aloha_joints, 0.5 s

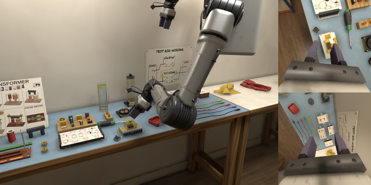R joints -15 125 24 136 -76 61 17, 380 -302 1359, 26 -1 -97, 64 -74 18, 53. L joints 17 28 -61 110 -12 -88 -97, 423 142 949, 61 23 -76, 35 -94 0, 38. Torso joints 718. Base. Camera 39 1053 1398, 34 -88 -32, -94 -35 -2
[0.295, 0.489, -1.066, 1.922, -0.206, -1.534, -1.701, 0.40, -0.268, 2.189, 0.414, 2.375, -1.321, 1.072, 0.298, 0.57, 0.718, 0.000, 0.000, 0.000]

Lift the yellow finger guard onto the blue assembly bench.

[0.295, 0.488, -1.066, 1.922, -0.205, -1.534, -1.701, 0.40, -0.267, 2.190, 0.414, 2.374, -1.319, 1.075, 0.296, 0.56, 0.718, 0.009, 0.009, -0.086]
